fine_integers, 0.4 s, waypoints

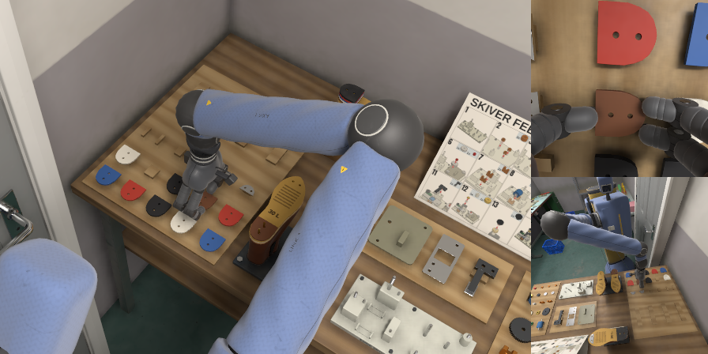R 700 -30 20, 0 0 -100, -96 28 0, 41, tips 0 -33 159, 15 31 160, -15 31 160. Base. Camera -167 -329 1384, 58 10 -81, 28 -96 8
69985,-2968,2042,18851,-25125,57,4141,0,-3291,15927,1517,3099,16046,-1517,3101,16029,0,0,0

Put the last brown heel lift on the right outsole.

70012,-2972,2963,18852,-25125,52,2641,0,-2389,15524,1517,2486,15749,-1517,2451,15727,-1,-2,1
